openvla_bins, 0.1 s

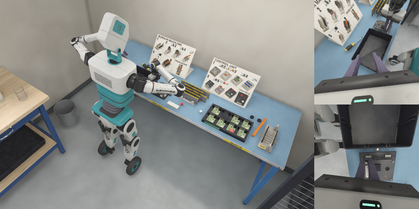R -21 -150 2086, -4 67 74, 69 -52 50, 12. L -271 -423 2060, 54 56 62, 0 74 -67, 48. Base. Camera 1505, 4 -67 -74

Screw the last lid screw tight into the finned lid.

127 128 127 129 113 112 45 128 128 128 128 128 128 95 128 128 128
